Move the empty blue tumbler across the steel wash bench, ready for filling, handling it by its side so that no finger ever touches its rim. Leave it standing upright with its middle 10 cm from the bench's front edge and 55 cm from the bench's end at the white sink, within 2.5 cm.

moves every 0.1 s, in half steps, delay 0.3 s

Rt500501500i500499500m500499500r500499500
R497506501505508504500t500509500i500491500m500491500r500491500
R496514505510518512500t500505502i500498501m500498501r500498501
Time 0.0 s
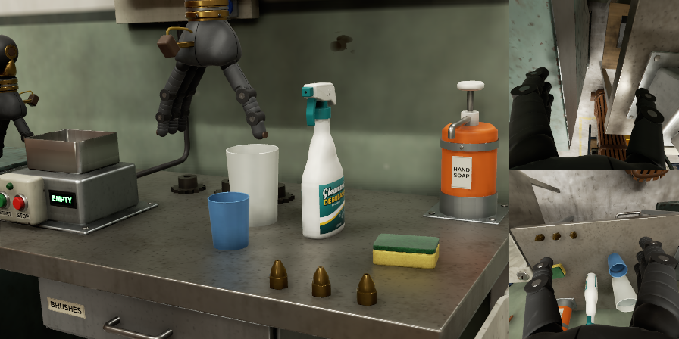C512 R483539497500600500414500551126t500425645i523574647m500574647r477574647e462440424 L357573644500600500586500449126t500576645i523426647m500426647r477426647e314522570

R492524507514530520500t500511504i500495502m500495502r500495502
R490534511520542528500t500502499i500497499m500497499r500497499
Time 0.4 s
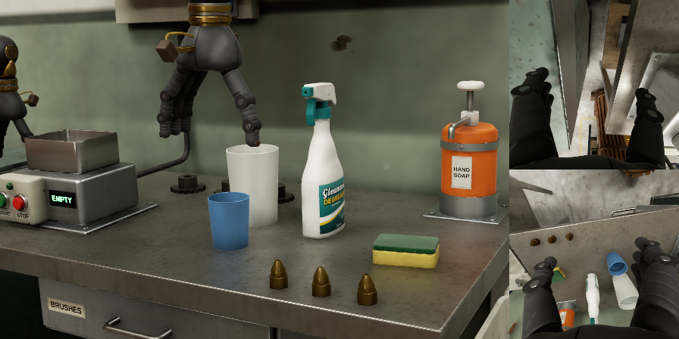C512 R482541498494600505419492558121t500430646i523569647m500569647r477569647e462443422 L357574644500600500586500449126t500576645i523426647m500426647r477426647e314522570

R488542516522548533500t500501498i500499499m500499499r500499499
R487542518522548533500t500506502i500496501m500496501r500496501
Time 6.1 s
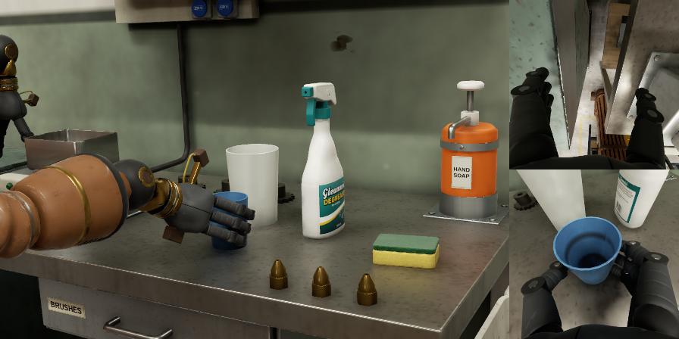C512 R484588539557549567576500435060t500456645i523535646m500535646r477532647e409550426 L357573644500600500586500449126t500576645i523426647m500426647r477426647e314522570

R444478501500496500500
R428484502500496500500
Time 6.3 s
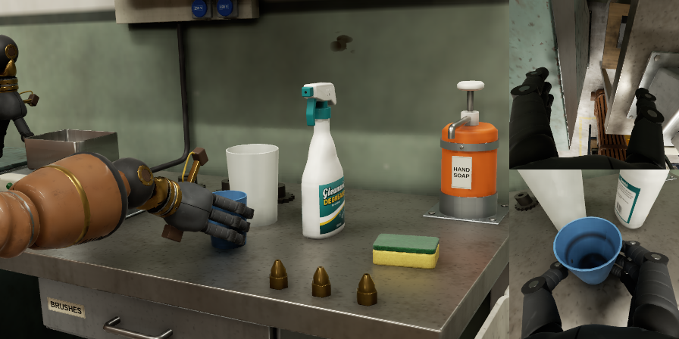C512 R483587539557549567576500435059t500457645i523535646m500534646r477532646e409550426 L357573644500600500586500449126t500576645i523426647m500426647r477426647e314522570

R422490504501494498500
R421494506501494498500
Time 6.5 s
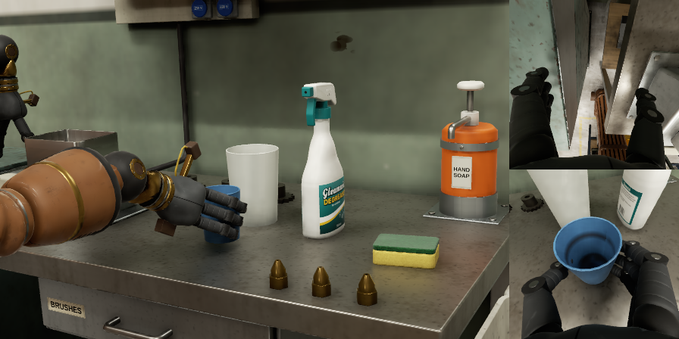C512 R479585539556549567577500436059t500457645i523534646m500534646r477532646e407550425 L357573644500600500586500449126t500576645i523426647m500426647r477426647e314522570

R422498504500494500500
R429502503
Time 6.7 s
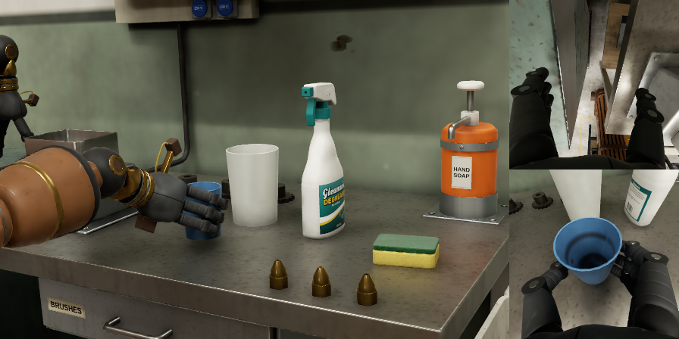C512 R471583540555549568578500437059t500457645i523534646m500534646r477532646e402551424 L357573644500600500586500449126t500576645i523426647m500426647r477426647e314522570

R439506501500496500500
R453508501500496500500
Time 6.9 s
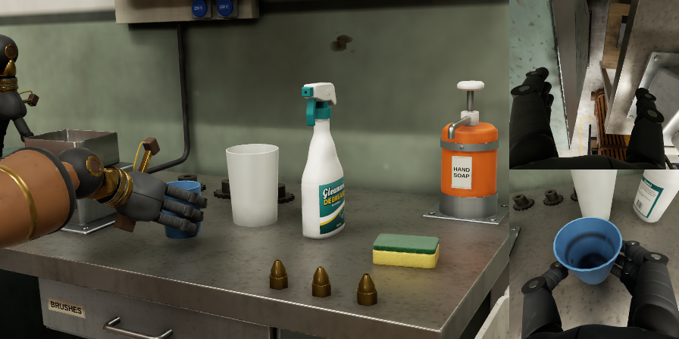C512 R462583540554548569579499439059t500457645i523534646m500534646r477532646e394553423 L357573644500600500586500449126t500576645i523426647m500426647r477426647e314522570

R466512501500496500500
R481510502
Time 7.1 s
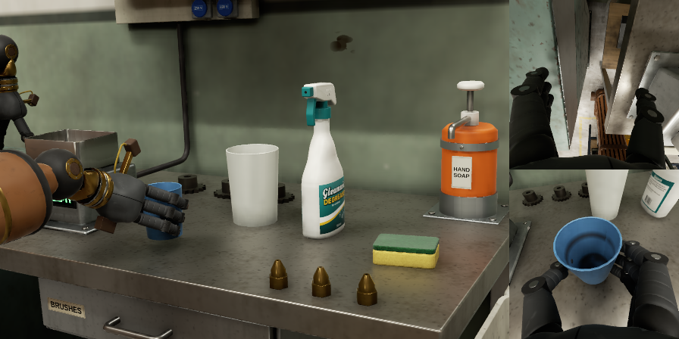C512 R454583541553548570580499440059t500457645i523534646m500534646r477532646e386554424 L357573644500600500586500449126t500576645i523426647m500426647r477426647e314522570

R493506501
R498502499
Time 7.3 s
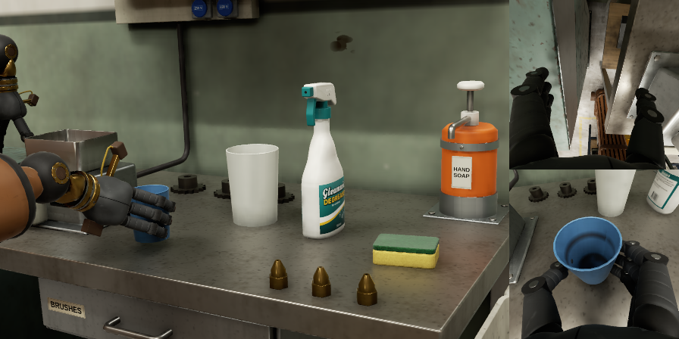C512 R449584541552548570581499441059t500457645i523534646m500534646r477532646e380554424 L357573644500600500586500449126t500576645i523426647m500426647r477426647e314522570

hold
hold
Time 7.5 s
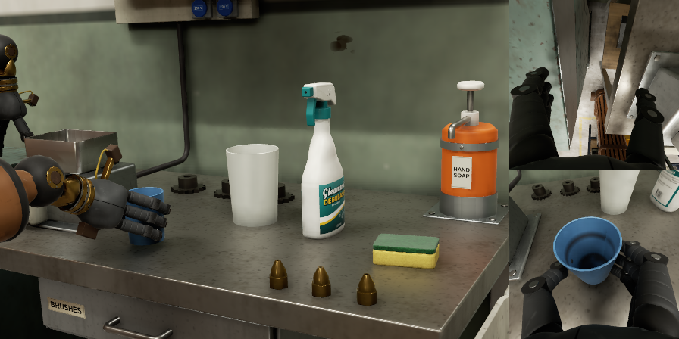C512 R448585541551548571581499442059t500457645i523534646m500534646r477532646e377554424 L357573644500600500586500449126t500576645i523426647m500426647r477426647e314522570

R500504500
R500510500
R500512500
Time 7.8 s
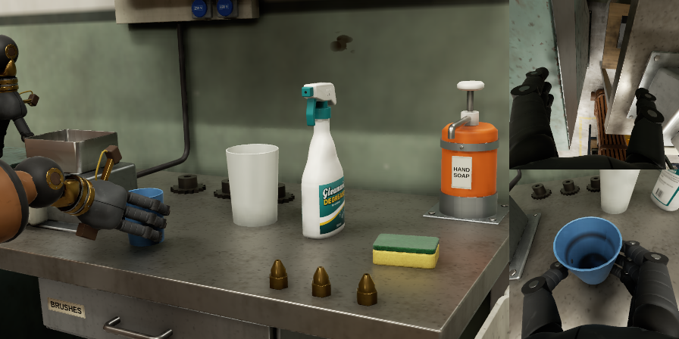C512 R448586541551548571581499442059t500457645i523534646m500534646r477532646e377554424 L357573644500600500586500449126t500576645i523426647m500426647r477426647e314522570

R500510500
R498506499
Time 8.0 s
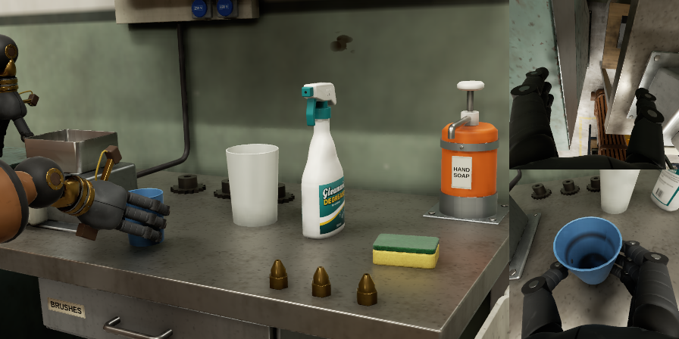C512 R448586541551548571581499442059t500457645i523534646m500534646r477532646e377554424 L357573644500600500586500449126t500576645i523426647m500426647r477426647e314522570

hold
hold
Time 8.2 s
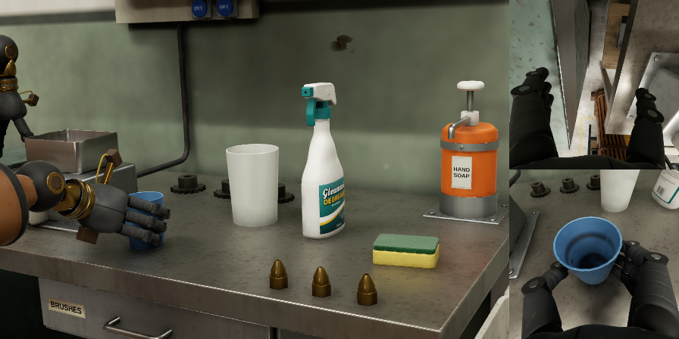C512 R448587541551548571581499442059t500457645i523534646m500534646r477532646e377554425 L357573644500600500586500449126t500576645i523426647m500426647r477426647e314522570

R501500498t500511499
Rt500505500i500497500m500497500r500498500
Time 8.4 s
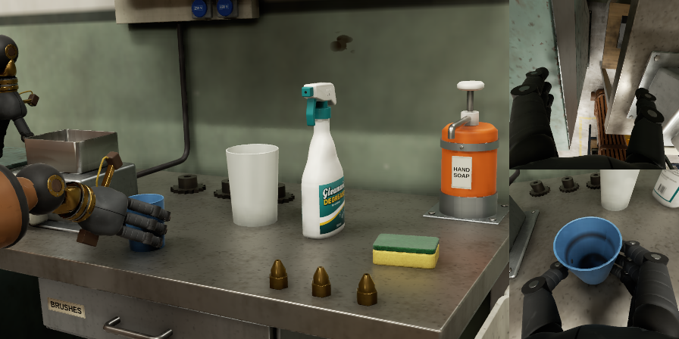C512 R448588541551548571581499442059t500457645i523534646m500534646r477532646e377554425 L357573644500600500586500449126t500576645i523426647m500426647r477426647e314522570

Rt500499500i500501500m500501500r500501500
Rt500498500i500502500m500502500r500502500
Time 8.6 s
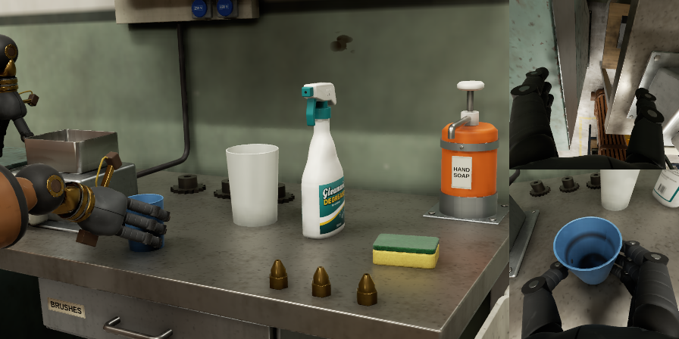C512 R448588541551548571581499442059t500457645i523534646m500534646r477532646e376554425 L357573644500600500586500449126t500576645i523426647m500426647r477426647e314522570

Rt500497500i500503500m500503500r500503500
Rt500496500i500504500m500504500r500504500
Rt500492500i500511500m500511500r500514500
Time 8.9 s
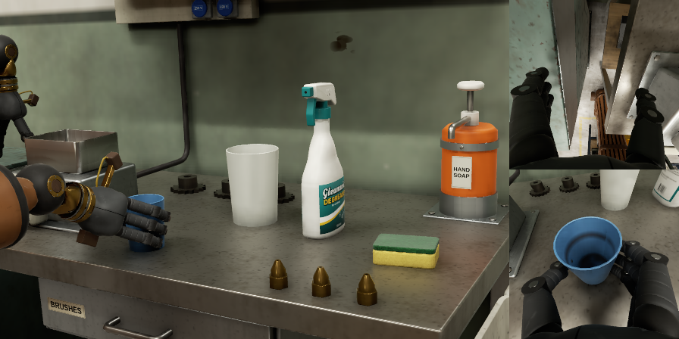C512 R448588541551548571581499442062t500456645i523536647m500535647r477533646e377554424 L357573644500600500586500449126t500576645i523426647m500426647r477426647e314522570

Rt500485500i500518500m500519500r500521500
Rt500481500i500520500m500523500r500525500
Ri500517500r500518500
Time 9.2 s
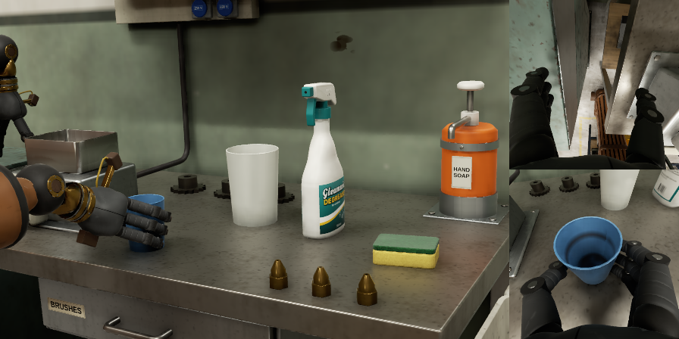C512 R448588541551548571581499442065t500454645i523538647m500537646r477535646e377554424 L357573644500600500586500449126t500576645i523426647m500426647r477426647e314522570

Rt500492500i500511500m500510500
hold
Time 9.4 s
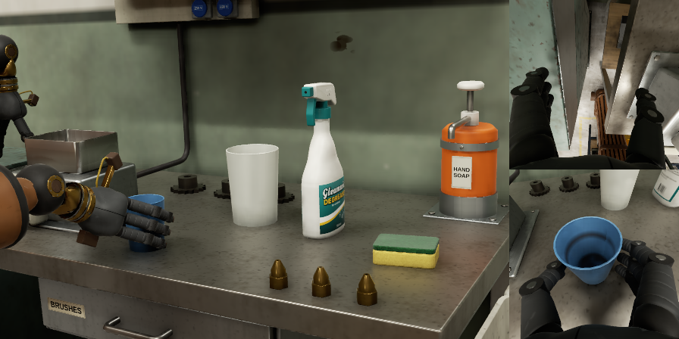C512 R448588541551548571581499442080t500448645i523546647m500546647r477545647e377554424 L357573644500600500586500449126t500576645i523426647m500426647r477426647e314522570

hold
hold
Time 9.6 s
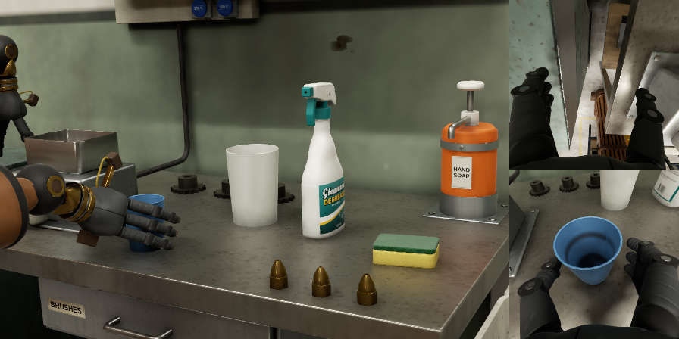C512 R448588541551548571581499442105t500437645i523559647m500560647r477560647e377554424 L357573644500600500586500449126t500576645i523426647m500426647r477426647e314522570

hold
R493494492
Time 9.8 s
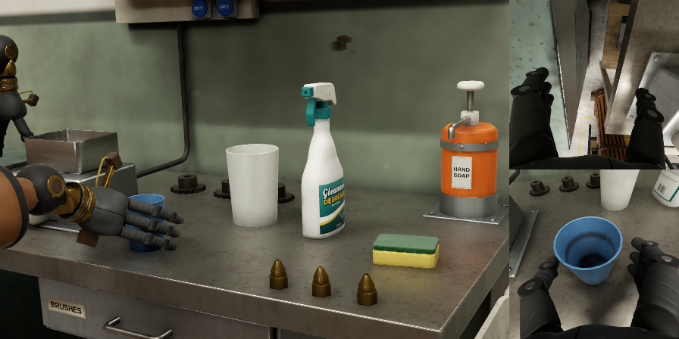C512 R448588541551548571581499442111t500435645i523563647m500564647r477563647e377554424 L357573644500600500586500449126t500576645i523426647m500426647r477426647e314522570

R486486480
R474476463502500501500
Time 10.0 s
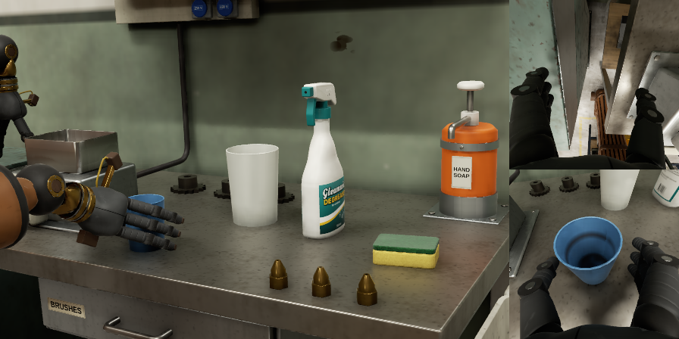C512 R448588541551548571581499442112t500434645i523564647m500564647r477563647e377554424 L357573644500600500586500449126t500576645i523426647m500426647r477426647e314522570

R462464446
R455458438
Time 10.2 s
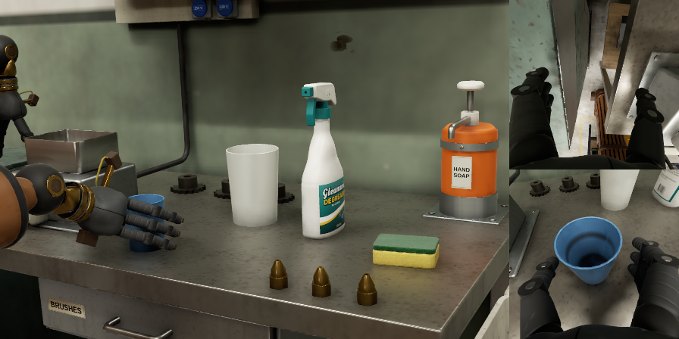C512 R447588540551548571581499442112t500434645i523564647m500564647r477563647e376554424 L357573644500600500586500449126t500576645i523426647m500426647r477426647e314522570

R457460439
R462464446500500500500
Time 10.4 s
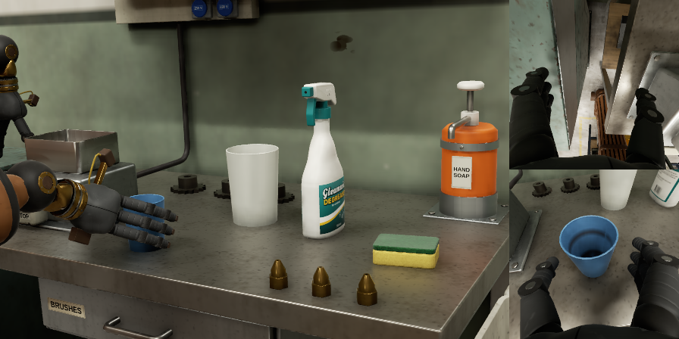C512 R445586536551548571581500442112t500434645i523564647m500564647r477563647e374553419 L357574644500600500586500449126t500576645i523426647m500426647r477426647e314522570

R468470456
R478482472
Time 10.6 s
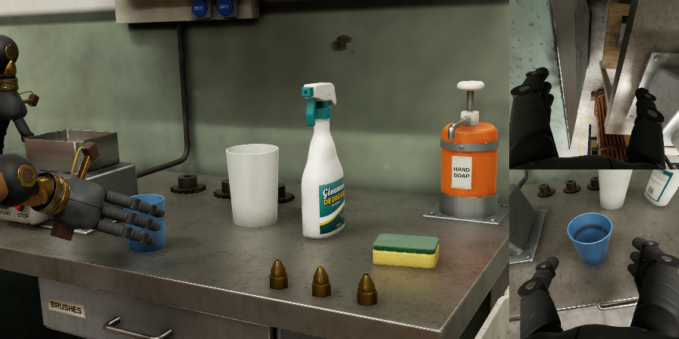C512 R440581529551548571581500442112t500434645i523564647m500564647r477563647e370549412 L357573644500600500586500449126t500576645i523426647m500426647r477426647e314522570

hold
R499498497
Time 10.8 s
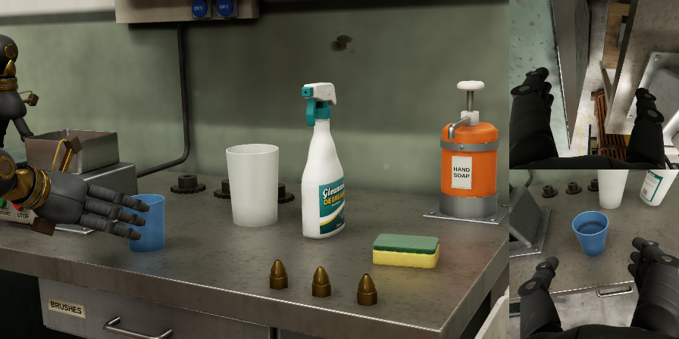C512 R435577523551548571581500442112t500434645i523564647m500564647r477563647e367545405 L357573644500600500586500449126t500576645i523426647m500426647r477426647e314522570

hold
R500500500
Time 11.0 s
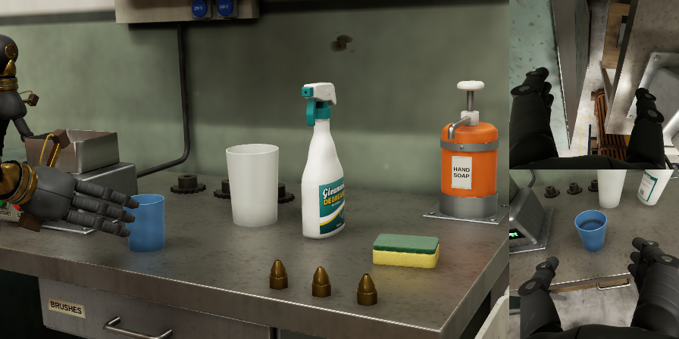C512 R433575520551548571581500442112t500434645i523564647m500564647r477563647e365543401 L357573644500600500586500449126t500576645i523426647m500426647r477426647e314522570

hold
hold
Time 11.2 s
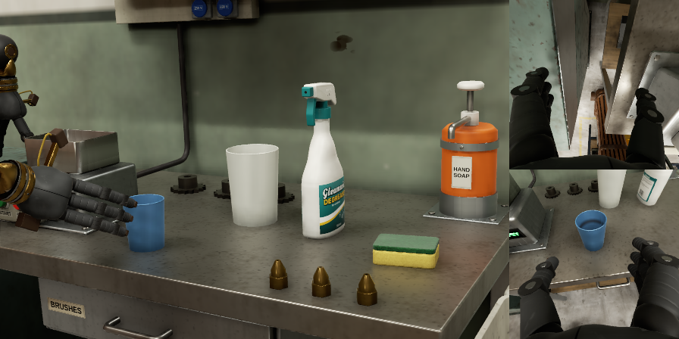C512 R433574519551548571581500442112t500434645i523564647m500564647r477563647e365543401 L357573644500600500586500449126t500576645i523426647m500426647r477426647e314522570

hold
hold
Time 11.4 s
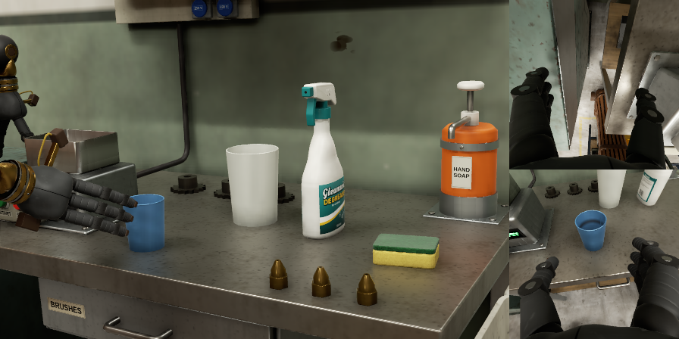C512 R433575519551548571581500442112t500434645i523564647m500564647r477563647e365543401 L357573644500600500586500449126t500576645i523426647m500426647r477426647e314522570

hold
hold
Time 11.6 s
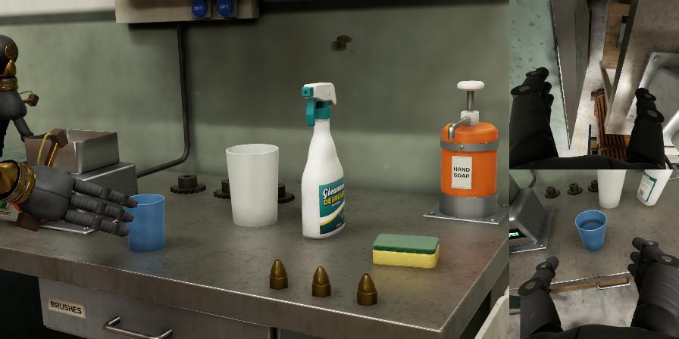C512 R433574519551548571581500442112t500434645i523564647m500564647r477563647e365543401 L357573644500600500586500449126t500576645i523426647m500426647r477426647e314522570

hold
hold
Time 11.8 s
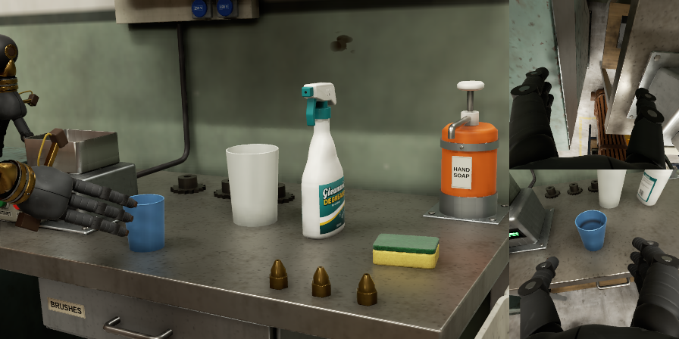C512 R433575519551548571581500442112t500434645i523564647m500564647r477563647e365543401 L357573644500600500586500449126t500576645i523426647m500426647r477426647e314522570

hold
hold
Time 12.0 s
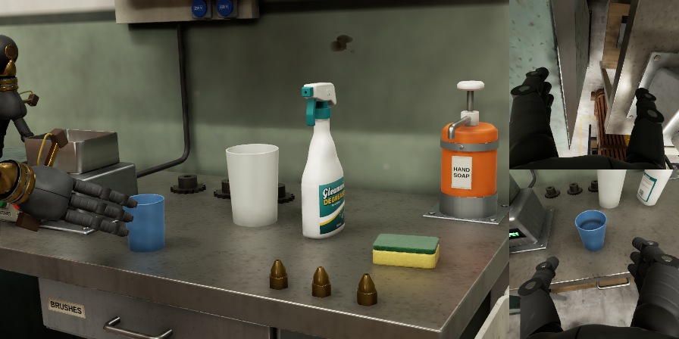C512 R433575519551548571581500442112t500434645i523564647m500564647r477563647e365543401 L357573644500600500586500449126t500576645i523426647m500426647r477426647e314522570

done
